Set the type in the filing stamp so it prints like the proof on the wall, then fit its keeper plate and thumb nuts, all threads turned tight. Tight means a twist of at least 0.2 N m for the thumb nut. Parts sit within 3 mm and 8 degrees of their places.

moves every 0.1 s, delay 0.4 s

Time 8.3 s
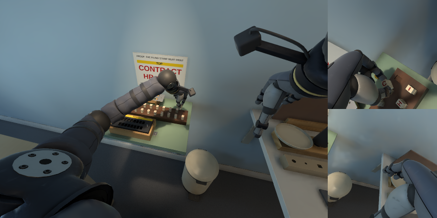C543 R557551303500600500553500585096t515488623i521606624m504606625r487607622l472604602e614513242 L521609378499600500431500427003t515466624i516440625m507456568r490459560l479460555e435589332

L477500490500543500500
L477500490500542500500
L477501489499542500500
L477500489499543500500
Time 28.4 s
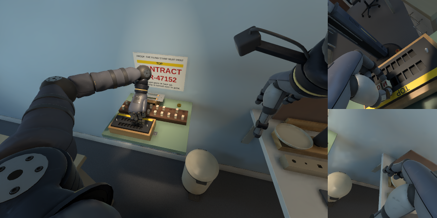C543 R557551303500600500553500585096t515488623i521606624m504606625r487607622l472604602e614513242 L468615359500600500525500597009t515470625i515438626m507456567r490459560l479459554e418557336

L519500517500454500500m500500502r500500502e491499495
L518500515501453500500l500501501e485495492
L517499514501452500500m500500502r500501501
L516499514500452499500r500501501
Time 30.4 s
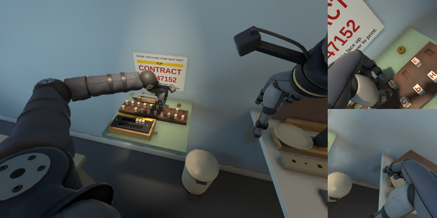C543 R557551303500600500553500585096t515488623i521606624m504606625r487607622l472604602e614513242 L500612386500600499455499411011t515471625i515434626m506457574r490460566l478461560e415558335

L499508500500500501500t500497500i500505500
L499514500t500494500i501507500
L500510500i501508500
L500503500t500494500i501508500
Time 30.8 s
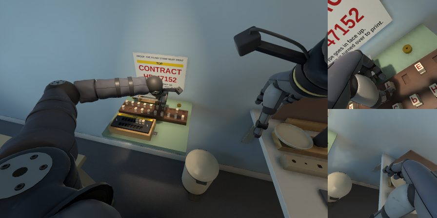C543 R557551303500600500553500585096t515488623i521606624m504606625r487607622l472604602e614513242 L501617388501600500476500403011t515471625i515434626m506457574r490460566l478461560e419560336

Lt500498499i500504499
L500500499t500494498i501507497m500500498r500500498l501500498
Lm500500497r500500497
Lt500491498i501508498m500500497l501500497
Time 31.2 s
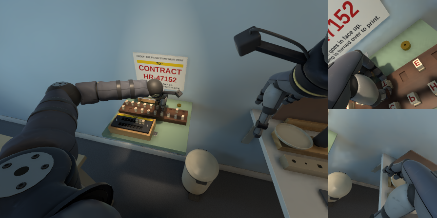C543 R557551303500600500553500585096t515488623i521606624m504606625r487607622l472604602e614513242 L501621388500600500476500403004t515467625i516440626m506457574r490460566l478461560e419562336

Lt501492498m500500497r500500497
L500498500m500500497r500500497l500500498
L500493500500501500500
L500485500500503500500m500500497r500499498l500499498
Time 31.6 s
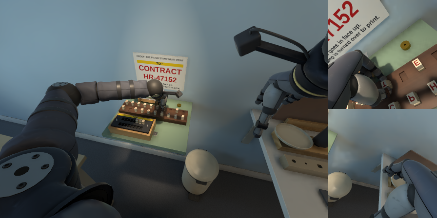C543 R557551303500600500553500585096t515488623i521606624m504606625r487607622l472604602e614513242 L501621387500600500476500403003t515467625i516442626m506457573r490460565l479461559e419562336

L498479499500511500500
L495477496500523500500
L491480493500533500500
L487484490500538499500
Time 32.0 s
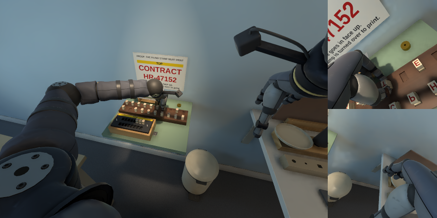C543 R557551303500600500553500585096t515488623i521606624m504606625r487607622l472604602e614513242 L501620387500600500475500403002t515466625i516441626m507457569r490460561l479461556e419562336

L484489488499539499500
L483494488499538500500
L484498489500538499500
L484500489500539499500
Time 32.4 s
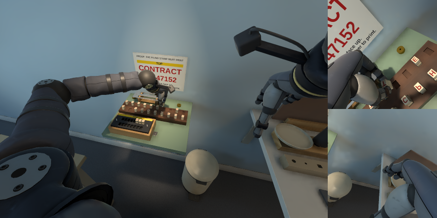C543 R557551303500600500553500585096t515488623i521606624m504606625r487607622l472604602e614513242 L499611386499600500446500416002t515466625i516442626m507456567r490459560l479460554e412557333

L484500488499539500500e500500500
L484501488499540500500e505499504
L484500488499542500500
L484500488499542500500
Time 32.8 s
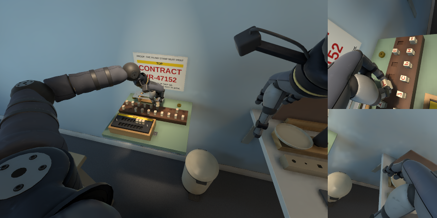C543 R557551303500600500553500585096t515488623i521606624m504606625r487607622l472604602e614513242 L492608381500600500408500460001t515466624i516443626m507457567r490459560l479460554e404555328

L485501487499542500500
L484501487499542501500
L483500487500542501500
L483500486500542501500
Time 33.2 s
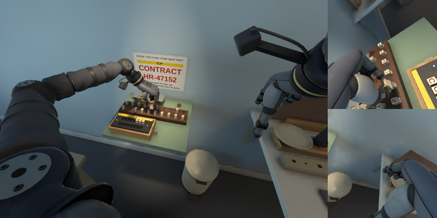C543 R557550303500600500553500585096t515488623i521606624m504606625r487607622l472604602e614513242 L485607376500600501402500521000t515465624i516443626m507457567r490459560l479460554e406556329

L482501486499542501500e513498508
L481501486499542501500
L480500485500541502500
L480502484500537502500
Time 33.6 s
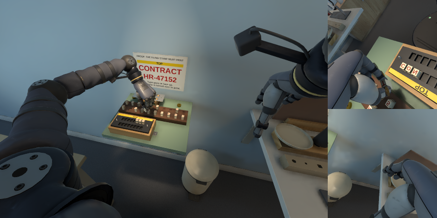C543 R557550303500600500553500585096t515488623i521606624m504606625r487607622l472604602e614513242 L477607370501600501434500575000t516465624i516444626m507457567r490459560l479460554e412558333

L482506486499531502500
L489512492499520501500
L496515497500509501500
L499510499
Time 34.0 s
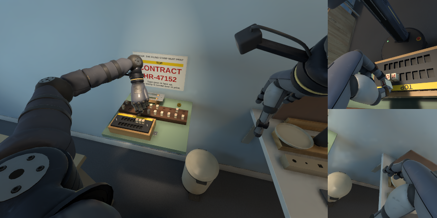C543 R557550303500600500553500585096t515488623i521606624m504606625r487607622l472604602e614513242 L469607364501600501491499600000t516464624i516444626m507457567r490459560l479460554e415557335

hold
hold
hold
L500501500
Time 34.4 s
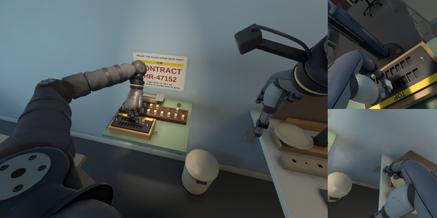C543 R557550303500600500553500585096t515488623i521606624m504606625r487607622l472604602e614513242 L464612360500600500523500597000t516464624i516444626m507457567r490459560l479460554e415558334

L500504499
L501505499500499500500
L500504499
L500504500
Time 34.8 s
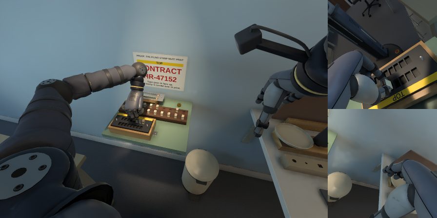C543 R557550303500600500553500585096t515488623i521606624m504606625r487607622l472604602e614513242 L464612360500600500523500597000t516464624i516445626m507457567r490459560l479460554e415558334

L500505500
hold
hold
hold
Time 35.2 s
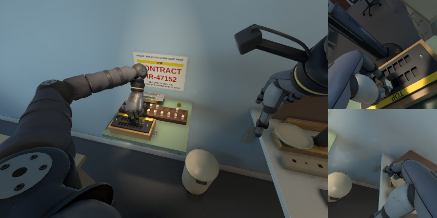C543 R557550303500600500553500585096t515488623i521606624m504606625r487607622l472604602e614513242 L464614360500600500522500597000t516464624i516445626m507457567r490459560l479460554e415559334

L500501499t500496499i500504499r500499499
Lt500499500i500501500r500500499
L500500500t500501500i500499500r500501500
L500499500t500502500i500497500r500500501
L500498500t500503500i499496500
